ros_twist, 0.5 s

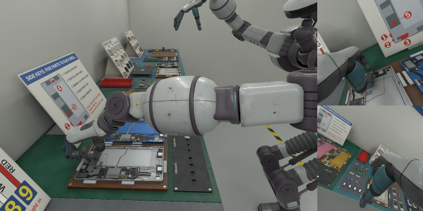R 647 -418 361, 0 0 -100, 100 0 0, 119, tips 21 -14 152, 30 130 154, 6 130 155. L 993 451 8, 18 -3 -98, -97 -18 -17, 2, tips 24 -42 133, 27 -75 135, 9 -54 93. Base. Camera 693 969 444, 9 -91 -41, -100 -10 -1

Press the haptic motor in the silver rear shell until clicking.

right_twist: {linear: {x: 0.000, y: 0.000, z: 0.000}, angular: {x: 0.00, y: 0.00, z: 0.00}}
right_gripper: {position: 0.119}
right_thumb: {thumb_x: 0.000, thumb_y: 0.000, thumb_z: 0.000}
right_index: {index_x: 0.000, index_y: 0.000, index_z: 0.000}
right_middle: {middle_x: 0.000, middle_y: 0.000, middle_z: 0.000}
left_twist: {linear: {x: 0.000, y: 0.001, z: -0.014}, angular: {x: 0.00, y: 0.00, z: 0.00}}
left_gripper: {position: 0.005}
left_thumb: {thumb_x: 0.001, thumb_y: 0.005, thumb_z: 0.002}
left_index: {index_x: 0.000, index_y: 0.000, index_z: 0.000}
left_middle: {middle_x: 0.000, middle_y: 0.000, middle_z: 0.000}
cmd_vel: {linear: {x: 0.000, y: 0.000}, angular: {z: 0.000}}
